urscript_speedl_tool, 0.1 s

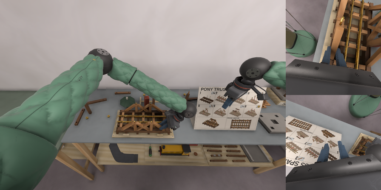R 432 436 386, 0 100 0, -85 0 -52, 30. L 114 639 383, -59 81 0, 1 0 100, 17. Base. Head 1 43. Camera 1599, 0 69 73, 100 1 0

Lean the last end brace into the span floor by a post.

speedl(in_tool([-0.002, -0.004, 0.003, 0.00, 0.00, 0.00]), a=5) # right
rq_move(186) # right
speedl(in_tool([-0.013, -0.002, 0.007, -0.02, -0.13, -0.02]), a=5) # left
rq_move(255) # left
set_base([0.000, 0.000, 0.00])
set_head([0.00, 0.00])
